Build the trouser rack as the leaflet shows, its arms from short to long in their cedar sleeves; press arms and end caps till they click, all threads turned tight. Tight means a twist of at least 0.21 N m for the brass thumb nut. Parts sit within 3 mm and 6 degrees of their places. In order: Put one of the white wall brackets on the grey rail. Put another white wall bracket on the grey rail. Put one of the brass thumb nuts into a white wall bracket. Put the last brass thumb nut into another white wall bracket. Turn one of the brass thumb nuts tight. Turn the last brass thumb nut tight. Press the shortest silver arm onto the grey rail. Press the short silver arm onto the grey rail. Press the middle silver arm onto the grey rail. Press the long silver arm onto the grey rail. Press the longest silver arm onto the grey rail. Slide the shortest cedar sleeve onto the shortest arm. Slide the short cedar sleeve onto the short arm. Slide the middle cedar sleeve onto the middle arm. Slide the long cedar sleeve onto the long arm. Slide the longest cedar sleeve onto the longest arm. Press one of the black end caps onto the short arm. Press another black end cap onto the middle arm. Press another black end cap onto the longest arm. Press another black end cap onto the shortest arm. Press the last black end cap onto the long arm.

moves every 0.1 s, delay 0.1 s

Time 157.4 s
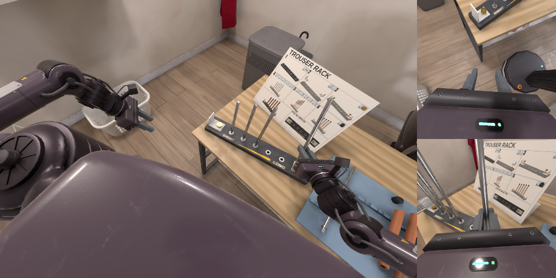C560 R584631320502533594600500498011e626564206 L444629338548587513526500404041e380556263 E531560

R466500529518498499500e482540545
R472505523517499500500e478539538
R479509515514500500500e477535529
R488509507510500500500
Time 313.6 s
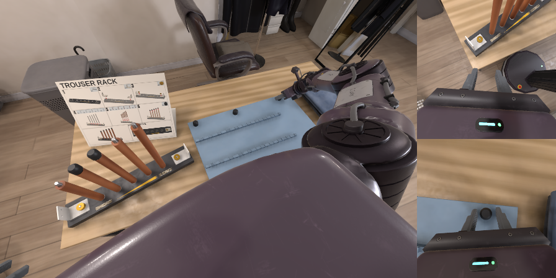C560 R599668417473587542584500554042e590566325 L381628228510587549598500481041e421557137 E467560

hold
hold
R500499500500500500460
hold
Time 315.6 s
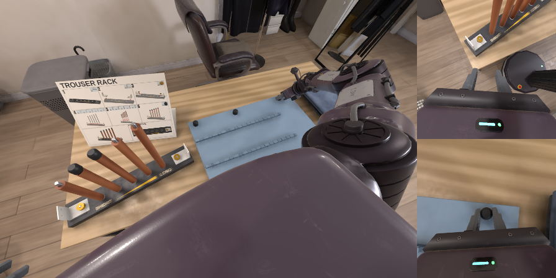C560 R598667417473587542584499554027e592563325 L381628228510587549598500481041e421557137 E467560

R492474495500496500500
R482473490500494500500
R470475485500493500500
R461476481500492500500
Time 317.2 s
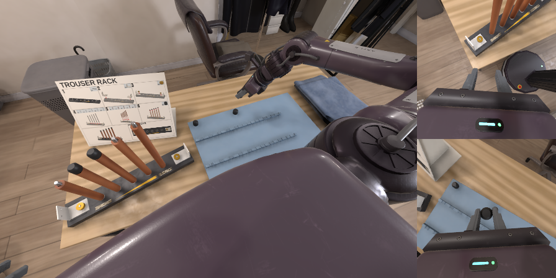C560 R527625377458587526551500586027e608549309 L381627228510587549598500481041e421557137 E467560

R451474466500491501500
R452473465500491501500
R453472466500491500500e482492523
R454472465499491500500e478487526 Le499500500
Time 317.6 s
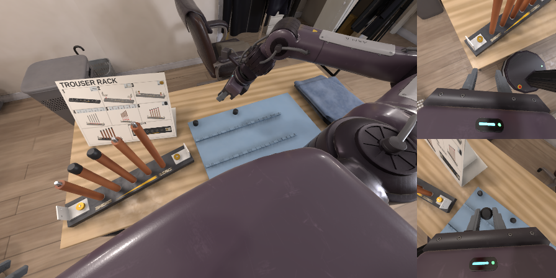C560 R505614362454586520539499592027e602547317 L381627228510587549598500481041e421556137 E467560

R455472464499491500500
R456470464500491500500
R456470463500491500500
R457470462500491501500
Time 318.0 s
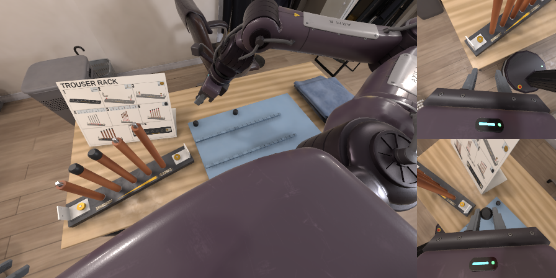C560 R488603348452587514528499596027e594544325 L381628228510587549598500481041e421557137 E467560

R458470462500491501500e461476521
R459469461500491500500e457475520
R459469461500491500500e453474516
R461472462499491500500
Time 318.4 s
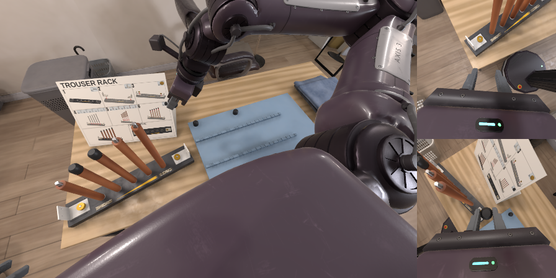C560 R467588329451587507513499599027e571531337 L381628228510587549598500481041e421557137 E467560

R465474464499491501500
R471479469500491501500
R478486475500492501500
R486493483500493501500
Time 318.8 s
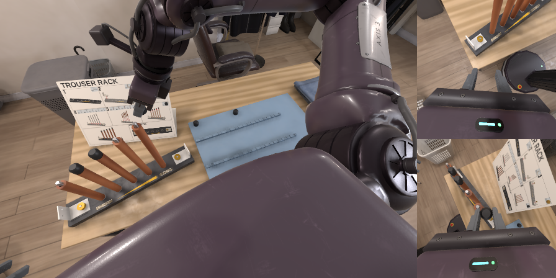C560 R452578314450587500500499600027e555524339 L381628228510587549598499481041e422557137 E467560

R493499490500495500500
R498501495500497500500
hold
hold
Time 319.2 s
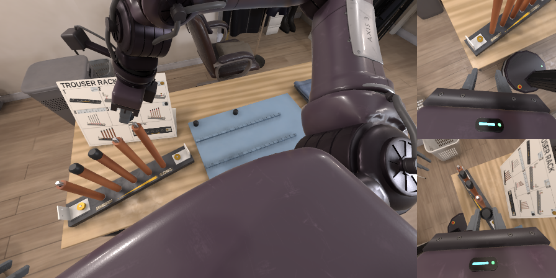C560 R449578310450587497493500600027e552523339 L381628228510587549598500481041e422557137 E467560

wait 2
R502500501
R503500501
R503500501
hold
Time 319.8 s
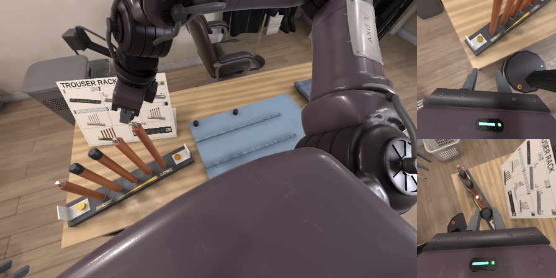C560 R449578310450587497493500600027e553524339 L381628228510587549598499481041e422557137 E467560

hold
R501503499
R502507500
R502508500
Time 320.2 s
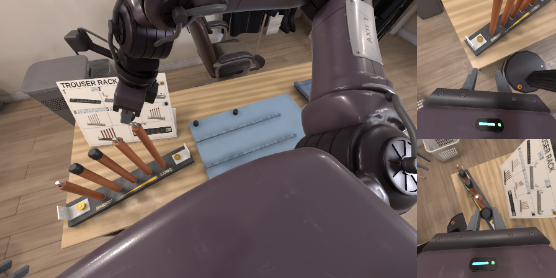C560 R449579310450587497493499600027e552524339 L381628228510587549598500481041e421557137 E467560

R502508500499500500500e502502501
R502508499
R502507499
R502506500
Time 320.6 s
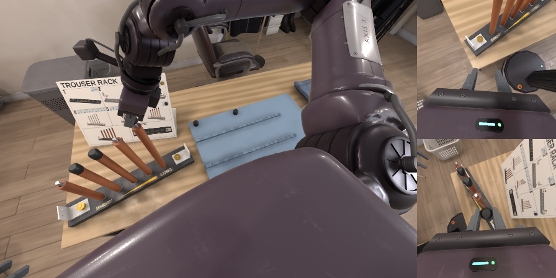C560 R449583310450587496493500600027e553526339 L381628228510587549598500481041e421557137 E467560

R502506500
R502505499500500501500
R501504499
R501502500
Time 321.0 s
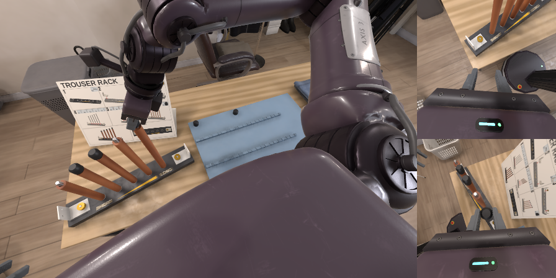C560 R449585310450586496493500600027e553527340 L381628228510587549598499481041e422557137 E467560

hold
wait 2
R502503500
R501506499
R501507499
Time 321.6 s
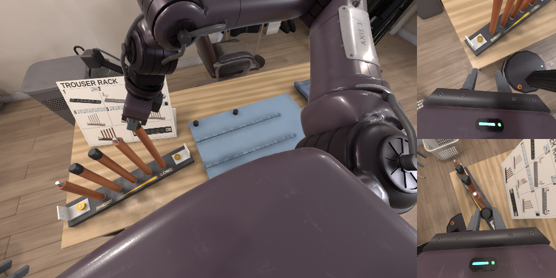C560 R449587310450586496493500600027e553528340 L381628228510587549598500481041e421557137 E467560

R502506500
R502509499
R502511499
R502511499
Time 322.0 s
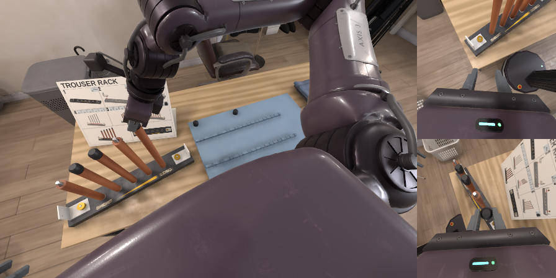C560 R449588311448586497493500600027e553529341 L381628228510587549598500481041e421557138 E467560

hold
hold
R502507499
R502504499
R502500499
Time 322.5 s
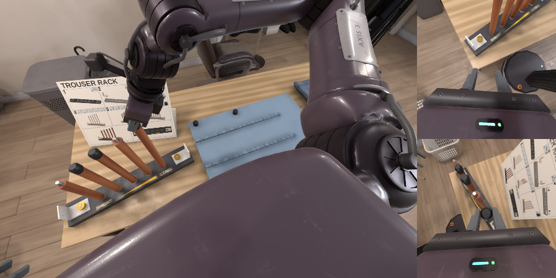C560 R449588311449586497493500600027e553529340 L381628228510587549598500481041e421557138 E467560

R502497499
R502496499
hold
hold
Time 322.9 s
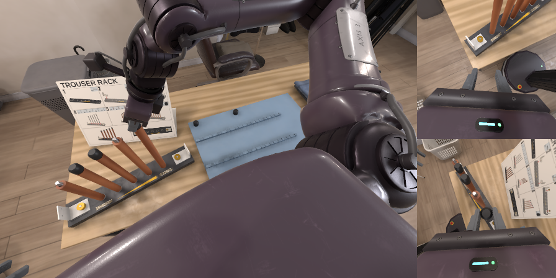C560 R449588310450586497493500600027e553528340 L381628228510587549598499481041e422557137 E467560

R502498499
R502499499500500500515
hold
hold
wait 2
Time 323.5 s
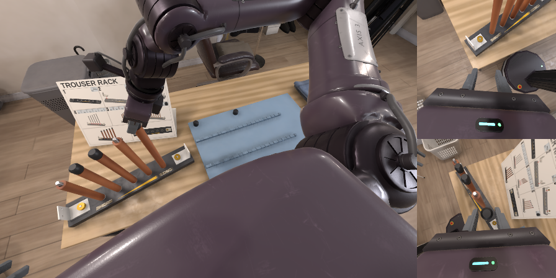C560 R449587310450586497493500600042e553528340 L381628228510587549598500481041e422557137 E467560

hold
R501494500
R501487500
R503482500e502490497
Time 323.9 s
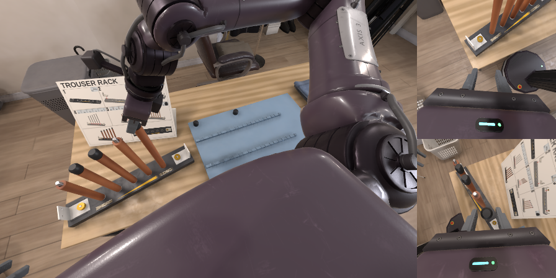C560 R449586310450586497493500600042e553528340 L381628228510587549598499481041e421557137 E467560

R506481502500499500500e506490496
R514489509
R523499516500499500500
R532512524500498500500
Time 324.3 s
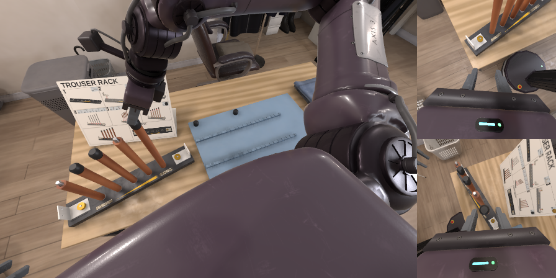C560 R455580314450586496492500600042e560526339 L381628228510587549598499481041e422557137 E467560

R539522530500498500500
R541528532500498500500
R541532533
R540534534500501500500e538520482
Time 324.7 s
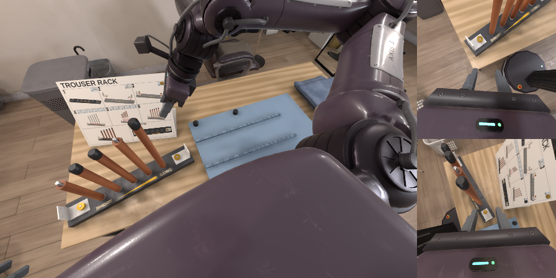C560 R471592329450586495489500599042e580537334 L381628228510587549598500481041e421557137 E467560

R539535535500505500500e534515480
R538536535500509500500
R537536535500512500500
R538536535500515499500
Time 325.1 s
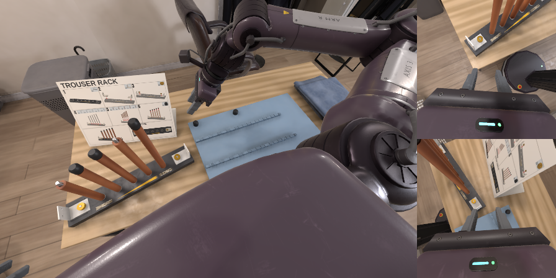C560 R485606343449586499499501600042e591543327 L381628228510587549598500481041e421557137 E467560

R538535536501517499500
R538536536501518500500
R538536536500519500500
R538536535500520500500
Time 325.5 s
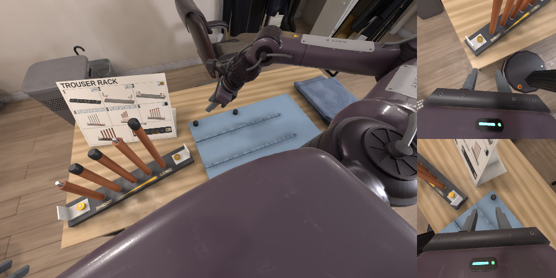C560 R501623359451587512524501597042e600548319 L381628228510587549598500481041e421557137 E467560

R538535536501521500500
R539535535501522500500
R540535534501523500500
R538534532500523500500
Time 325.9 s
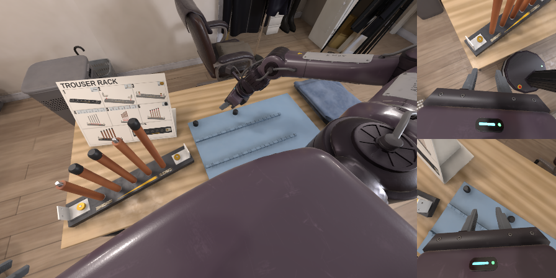C560 R520641377459587529558500582042e603550316 L381628228510587549598500481041e421557137 E467560

R535532530500523500500
R528528523501520500500
R521522516501517500500
R512515509500513500500
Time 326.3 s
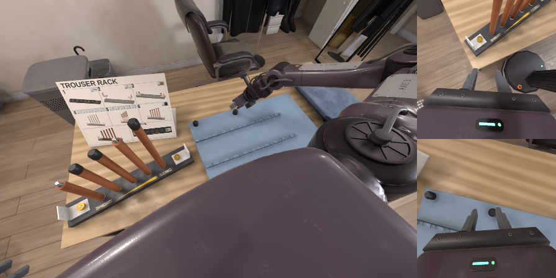C560 R532653388469587539578500563042e601552317 L381628228510587549598500481041e421557137 E467560

R506510504500508500500
R502505501501504500500
hold
R499498499500500500500
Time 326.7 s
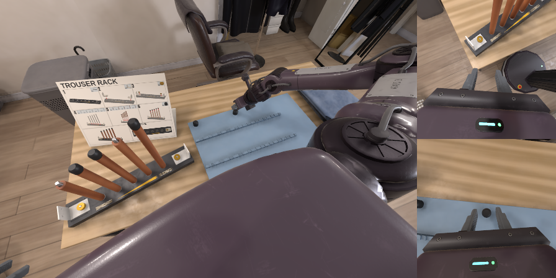C560 R535657390473587542584500554042e600553319 L381628228510587549598500481041e421557137 E467560

hold
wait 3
R500499499
R499499499
hold
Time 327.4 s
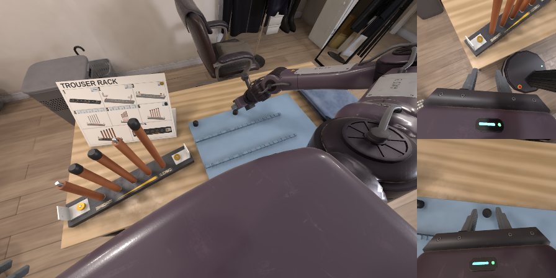C560 R534657390473587542584500554042e600553319 L381628228510587549598500481041e421557137 E467560

hold
hold
R501506499
R502514500e493502508
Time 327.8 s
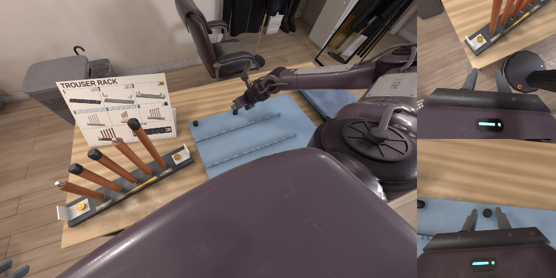C560 R534657390473587542584500554042e600553320 L381628228510587549598500481041e421557137 E467560

R501522500e489503511
R500524500e488506511
R501521498e490506509
R501513499
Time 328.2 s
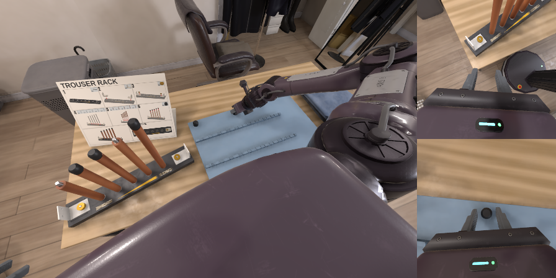C560 R534667390473587542584500554042e595555324 L381628228510587549598500481041e421557137 E467560

R501506499
hold
hold
R500499499500500500460
R500499499500500500460
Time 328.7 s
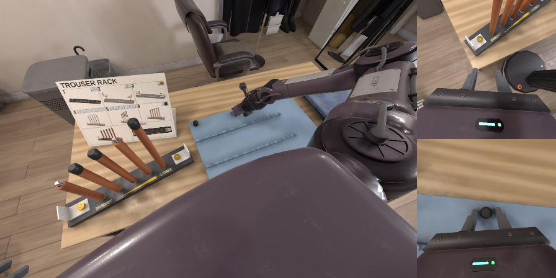C560 R534669390473587542584500554042e594555325 L381628228510587549598500481041e421557137 E467560

R500499500500500500460
R500499500500500500463
hold
R501499499
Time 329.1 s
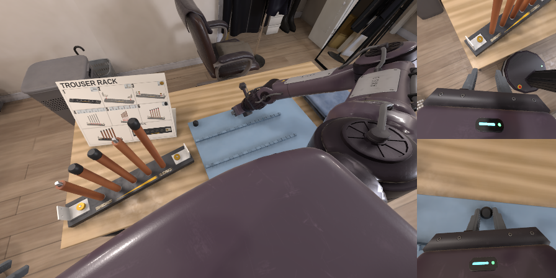C560 R534669390473587542584500554027e594555325 L381628228510587549598500481041e421557137 E467560

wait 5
R500492499
R500485499
R497477498501498500500
R492470495500495500500
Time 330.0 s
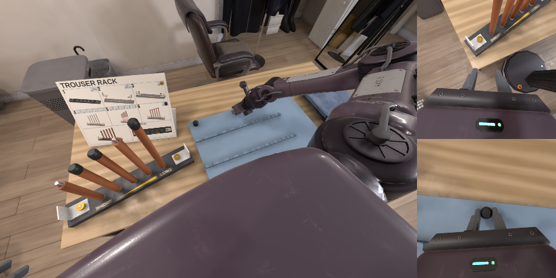C560 R534666389473587542584500554027e595554323 L381628228510587549598500481041e421557137 E467560

R481465487500493500500
R469463481500492500500
R461461477500491500500
R457461474500491500500
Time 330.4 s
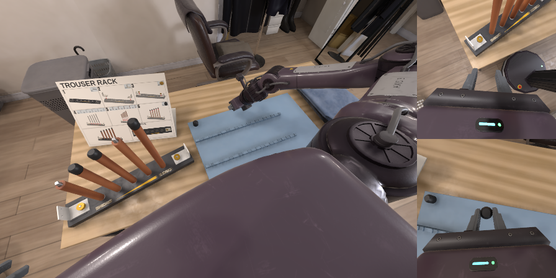C560 R526651385469586540579500562027e600552319 L381628228510587549598500481041e421557137 E467560

R456461474500491500500
R455461474499490500500
R456461474499490500500e485492516
R456460474500491500500e481490519
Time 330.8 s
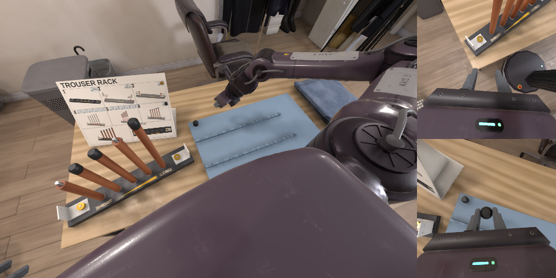C560 R507634373464587535569500572027e598550322 L381628228510587549598500481041e421557137 E467560

R457459473500491500500e477488520
R458460472500490500500
R459459472500489500500
R460460470499489500500
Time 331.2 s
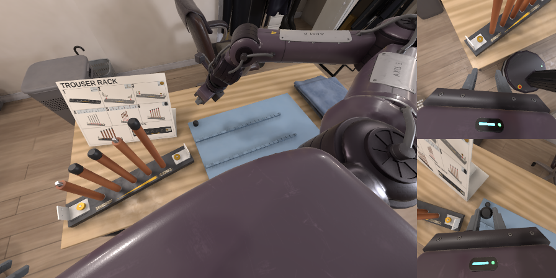C560 R488616361459587529558500582027e589545329 L381628228510587549598500481041e421557137 E467560

R460460469499488500500
R461460467500488500500e468477514
R462461465500488500500
R463463463500487500500
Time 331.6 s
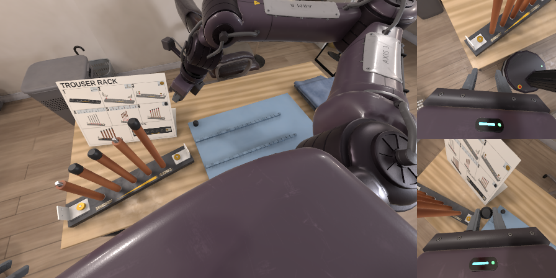C560 R468596345455587520540500592027e571534337 L381628228510587549598500481041e421557137 E467560

R463466460500487500500
R463468457500487501500
R464472454500486501500e461478501
R466478452499486500500e460479499
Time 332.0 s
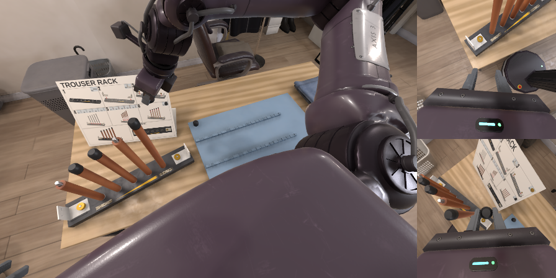C560 R454583329452587512524499597027e558527339 L381628228510587549598500481041e421557137 E467560

R469487452499486500500e460486498
R472496456500487501500e463493497
R479507466500489501500e473500499
R487514476500491501500
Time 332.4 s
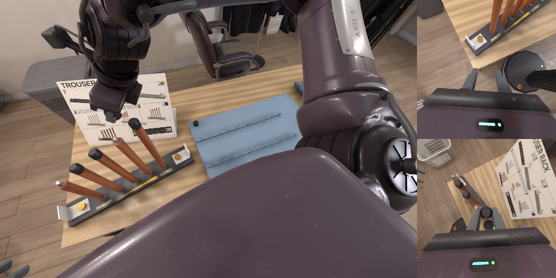C560 R438578307451587501501500600027e538521338 L381628228510587549598499481041e422557137 E467560

R495515487500494500500
R500512495500497500500
hold
R502501499
